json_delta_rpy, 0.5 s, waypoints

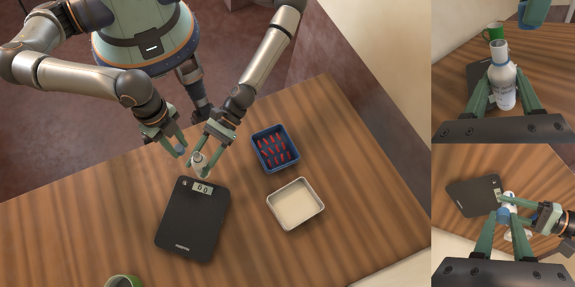R 542 -38 219, 23 13 -97, -50 87 0, 24. L 575 -15 123, 48 -81 -35, -87 -50 -3, 41. Camera 860 -26 937, -38 10 -92, 39 92 -6

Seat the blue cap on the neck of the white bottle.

{"right": {"position": {"x": -0.2, "y": 0.1, "z": 0.2}, "grip": 0.01}, "left": {"position": {"x": -28.7, "y": -33.8, "z": -3.6}, "rotation": {"roll": -1.3, "pitch": 1.0, "yaw": -6.1}, "grip": 0.44}}
